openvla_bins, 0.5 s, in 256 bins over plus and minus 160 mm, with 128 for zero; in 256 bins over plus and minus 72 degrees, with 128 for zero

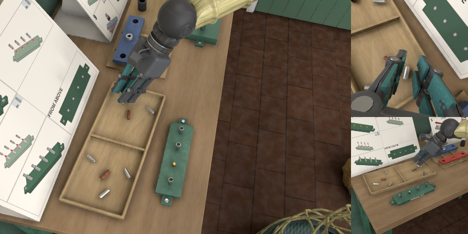R -126 -63 839, -56 65 51, -52 -76 39, 22. Camera 755, 9 -50 -86

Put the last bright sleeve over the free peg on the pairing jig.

127 132 136 128 127 127 49
